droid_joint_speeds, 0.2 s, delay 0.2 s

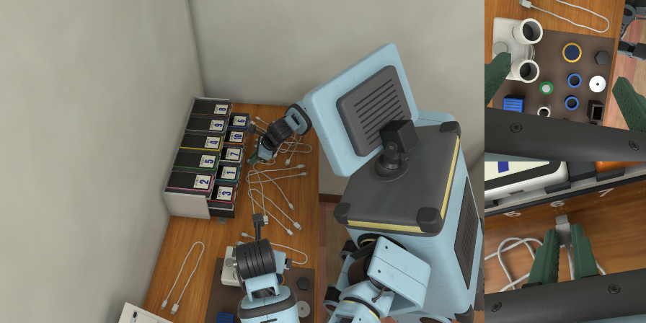R joints 110 35 -84 104 56 -70 52, 604 -106 37, 49 19 -85, 35 -94 -1, 15. L joints 138 86 -66 125 128 -100 -25, 336 335 278, 10 -39 -91, -97 -25 0, 110. Torso joints 340. Base. Camera 181 655 1125, 33 -53 -78, -88 -47 -5

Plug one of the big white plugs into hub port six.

[0.00, -0.06, 0.01, -0.12, 0.02, 0.02, -0.06, 1.00, 0.00, 0.00, 0.00, 0.00, 0.00, 0.00, 0.00, 0.00, 0.000, 0.000, 0.000, 0.00]
